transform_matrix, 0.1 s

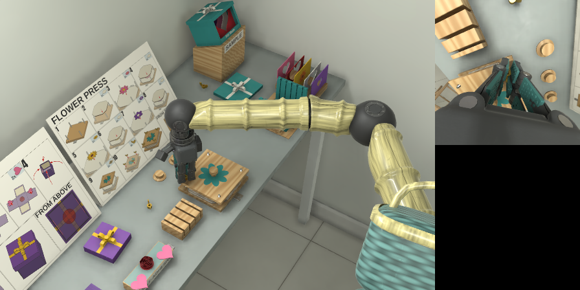R 833 -38 865, 0 0 -100, 99 -17 0, 7. Base. Camera -182 441 2143, 60 -35 -72, -50 -87 0
matrix: 0.169 0.986 -0.002 0.833 0.986 -0.169 -0.005 -0.038 -0.005 -0.001 -1.000 0.865; gripper: 0.007
base: 0.000 0.000 0.000

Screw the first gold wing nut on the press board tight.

matrix: 0.577 0.817 -0.001 0.833 0.817 -0.577 -0.006 -0.037 -0.006 0.003 -1.000 0.865; gripper: 0.000
